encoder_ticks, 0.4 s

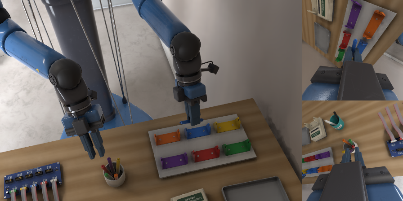R joints -28 -11 108 -16 -64 48, 465 -70 117, 59 4 -80, -22 -95 -22, 16. L joints 2 -12 109 3 -70 -91, 463 222 100, 47 -3 -88, -89 -3 -46, 9. Torso joints 832. Camera 849 -59 833, -55 21 -81, 37 93 -1
1727,1924,3280,1872,1319,2592,16,2075,1910,3293,2079,1256,1010,9,832

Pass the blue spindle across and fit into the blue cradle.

1727,1924,3280,1872,1318,2591,16,2070,1904,3222,1996,1346,954,0,832
